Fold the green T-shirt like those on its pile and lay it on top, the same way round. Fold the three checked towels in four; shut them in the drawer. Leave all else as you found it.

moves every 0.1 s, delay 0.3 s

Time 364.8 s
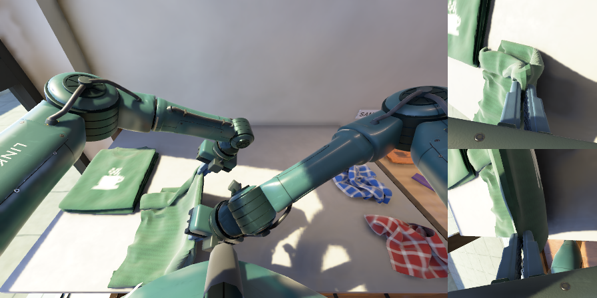C542 R481613294449585515586552498005e575538308 L482613344449585515586552499006e445535313 E500541

R527524499500500493500e507505497 L528524500501500492500
R528525500500500492500 L528524500501500492500
R528524500500500492500 L528524501500501493500
R528523500500500493500e515513494 L527523501500501493500
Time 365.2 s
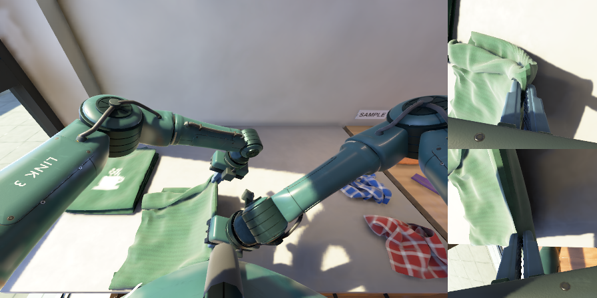C542 R491623294457589515590544498005e579541306 L492623344457589514590544499006e450542312 E500541

R527523499500500493500e521524490 L528523500500500492500
R527524499500500493500e520527488 L527524500501500492500
R526525500500500493500e516522489 L526524501501500493500
R523524500500500493500e513520490 L522524501500500494500
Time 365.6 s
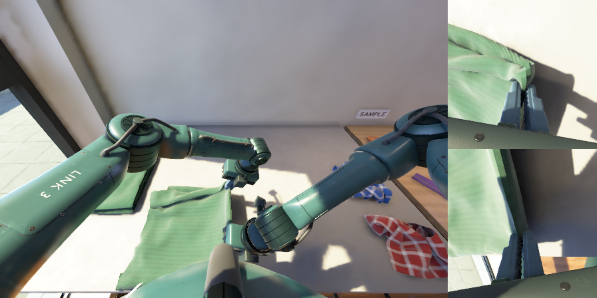C542 R503632294466593515594534498005e584543305 L503632344466593514594534498006e457549310 E500541

R518521500500500494500e509517492 L518520501500500494500
R514516499500500495500e506513494 L513516500501500495500
R510512499e504509495 L509512500501500496500
R505506500500500498500e502506497 L505507500
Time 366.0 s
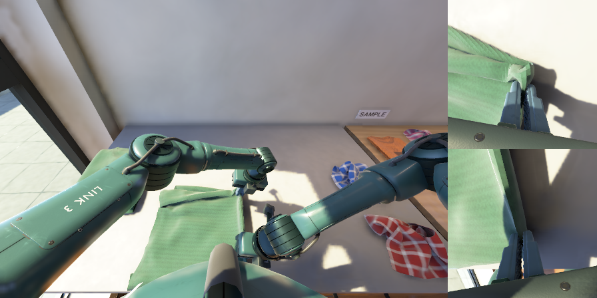C542 R513643294476596514597524498005e592555299 L514643344476596514597524498006e466559306 E500541

Re500503499
hold
hold
hold
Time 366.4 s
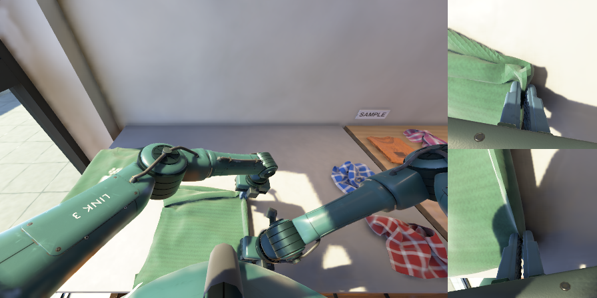C542 R516647294479597514598521498005e593558297 L517646344479597515598521499007e467562304 E500541

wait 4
R500501500500500500510 L500501501500500499505
R500501500500500500517 L500501501500500499515
hold
R501499500500500500516 L500500500500500500514
R501497500 L500498499
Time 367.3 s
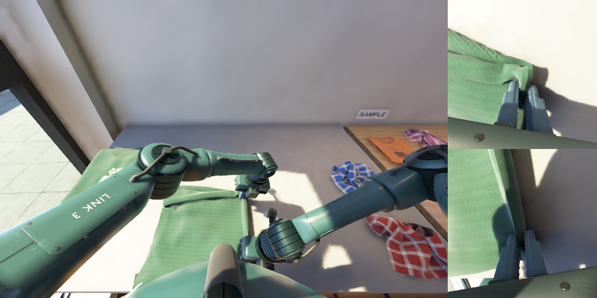C542 R516647293479597514598521498018e593558297 L517646344480597515598520498020e467562304 E500541

R501494500500500500505 L501495499500500500506
R501484500499500499500 L501484500
R501474501e501480503 L501474501500500499497
R499472501498500497500e496476507 L499471501500500497500
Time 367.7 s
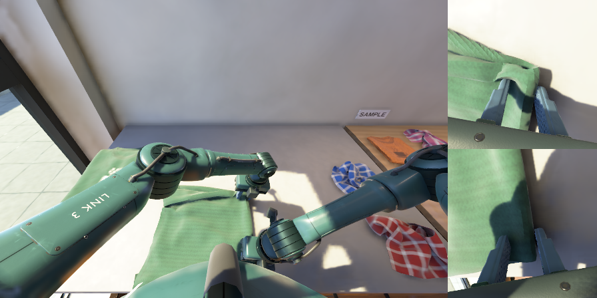C542 R516646293479597514598521498036e594558297 L517646343480597515598520498036e467562305 E500541

R495476500497499496500 L496475501500500495500
R490480501497499495500 L489479502501500495500
R485481502497500494500 L485481503501500495500e471481509
R480482503496500494500 L480482503501500495500
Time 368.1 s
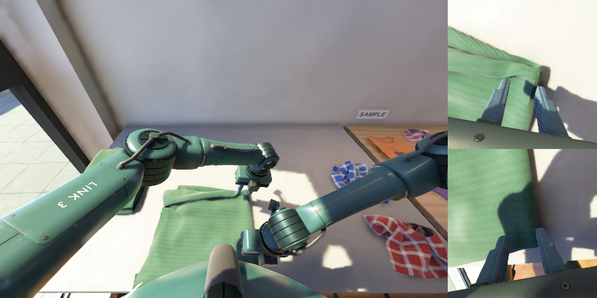C542 R516635293483598511598518498036e593549300 L517635344484598515599517498033e461554309 E500541

R475483503496499494497 L475483504500500494500
R470486504496499494497 L469486505500500494500
R466489505497500495500 L465488505501500495500
R465492504497500496500e459494510 L465491505501500495500
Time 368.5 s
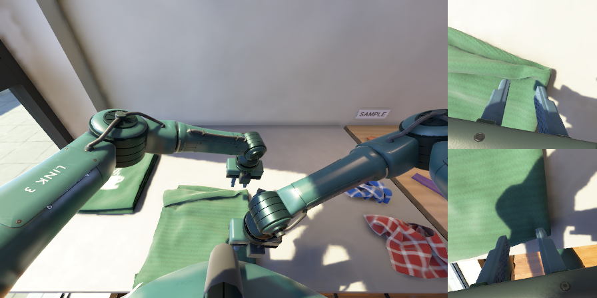C542 R508627294491599506600509498036e581544305 L508627345492598516600509499033e447546312 E500541

R467494503497499496500e460497507 L467494504501500496500
R473496504498499497500 L473497504500500497500
R481498503498500498500 L481499503500500498500
R490500501 L491500501
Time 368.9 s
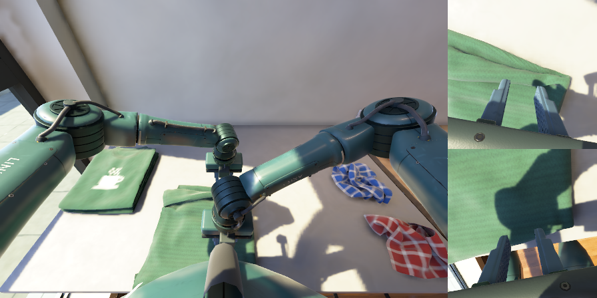C542 R494623296498600501600502498033e565542310 L494623347499598517600501499033e429543312 E500541

L497500500
hold
hold
hold
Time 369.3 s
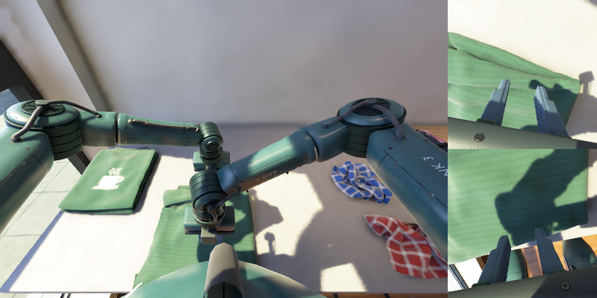C542 R488623297500600499600500498033e559543311 L489623348501598517600499498033e423543311 E500541

hold
R500501500
hold
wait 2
B499502500
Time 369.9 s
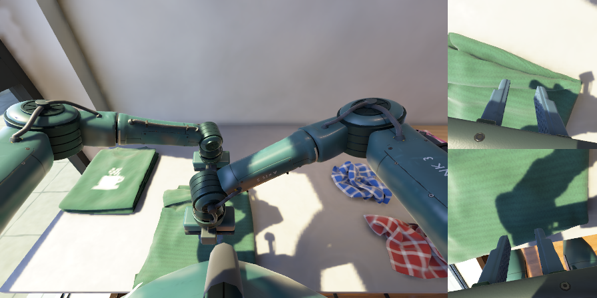C542 R488623297500600499600500498033e559543311 L489623348501598517600500499033e423543311 E500541

B498508500
B496516501
B494523501
B492529501
L499500500 B491532501
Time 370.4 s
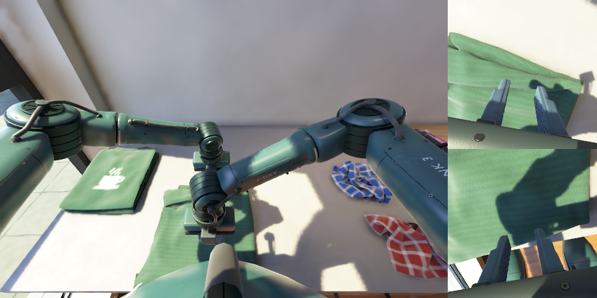C542 R488623297499600499600501498033e558543310 L489623348500599517600500498033e423543311 E500541

B490532501
B491530501
B493526501
B495520501
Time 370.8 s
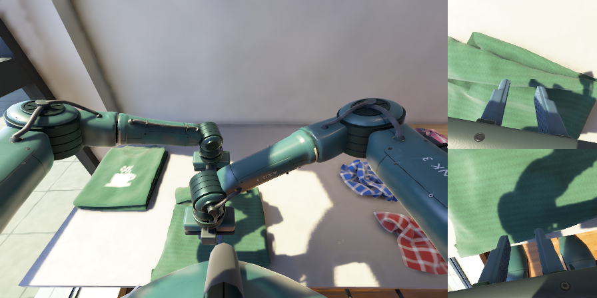C542 R488623297499600499600501498033e559543311 L489623348501598517600500499033e423543311 E500541

B497511501
R501500501
hold
hold
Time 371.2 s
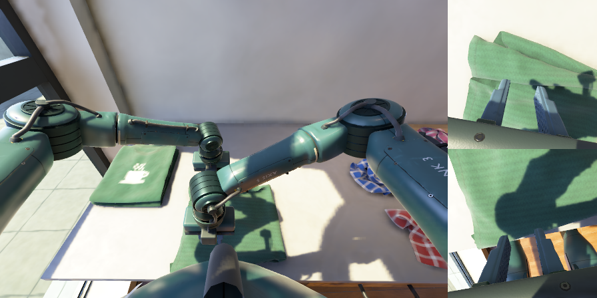C542 R488623297500600499600500498033e559543310 L489623348501598517600499498033e423543311 E500541

hold
hold
R505502502503500501503 L505502496498500501500
R511505505506501503506 L512505491496500503505
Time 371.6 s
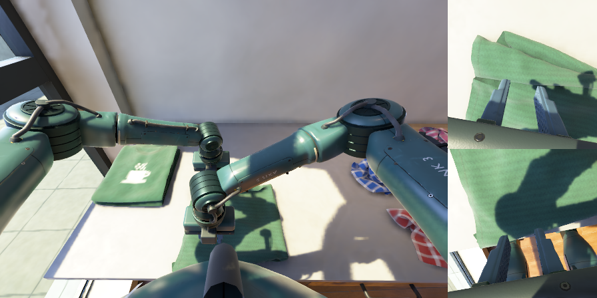C542 R488623297499600499600501498033e559543310 L489623348501598517600500498033e423543311 E500541

R519508508509501504500 L520508486494500504500
R523510509512501505503 L524510482492499505508
R525511510513501506500 L526512480491499506500
R525511510513501506503 L526511481492500506503
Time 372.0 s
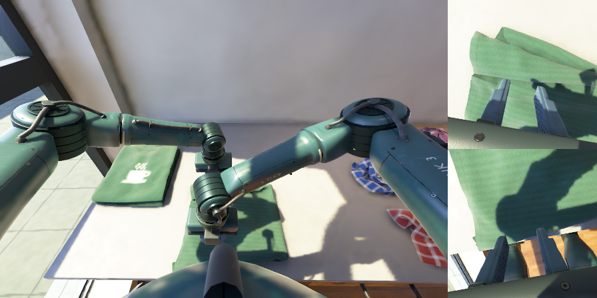C542 R491624298497600505600503498039e564543310 L492624346498599514600502498038e429544312 E500541

R523510509512501505500 L524510482493500505500
R520508508511501504500e519505494 L520508484493500505500
R515506506508501503500 L515506488494500503500
R510504504505501502500 L511505493497500502500
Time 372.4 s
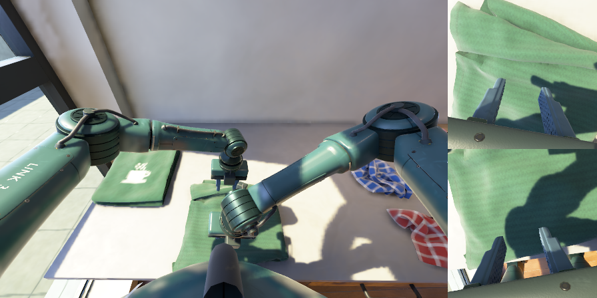C542 R501629302491597522599510498045e573544308 L501628339490599503600510499045e440548313 E500541

R505503502503500501500 L505503496
hold
R500500500500500500500 L500500500500500500500
hold
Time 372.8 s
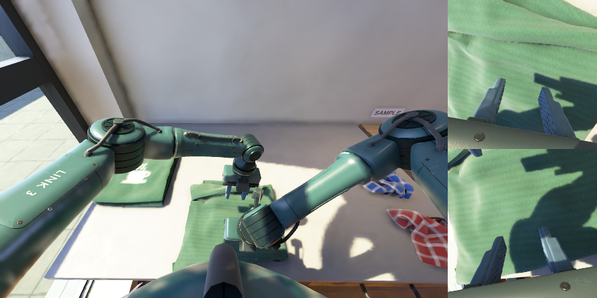C542 R508632305486593534599515498045e580547306 L508632333485599496599515498045e450552311 E500541

L500500500
B500499500
B501496500
B502490500
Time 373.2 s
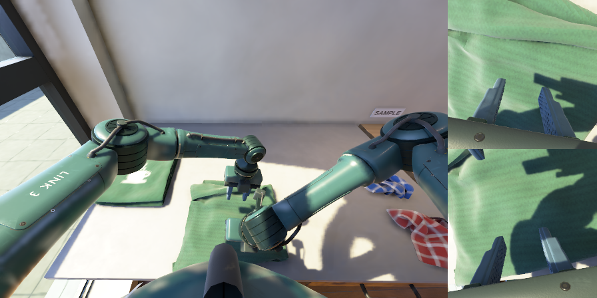C542 R508632305486593534599516498045e580547306 L509632333484599495599516498045e450552311 E500541

B504483500
B505476500
B506471500
B506468500
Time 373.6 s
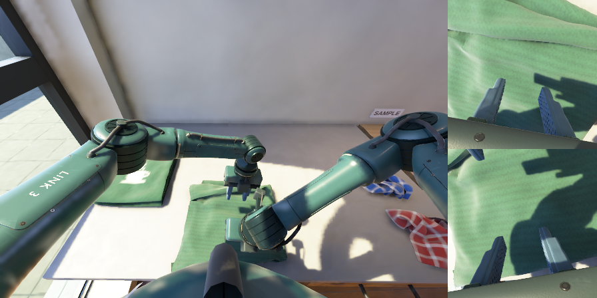C542 R508632305486593534599515498045e582547306 L509632333485599496599515498045e452552312 E500541

B507466500
B507465500
B507466500
B506469500
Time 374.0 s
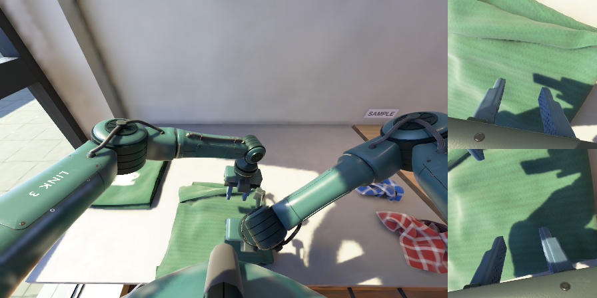C542 R508632305486593534599515498045e582547306 L508632333485599496599515498045e452552312 E500541

B506474500
B505479500
B503485500
B501492500
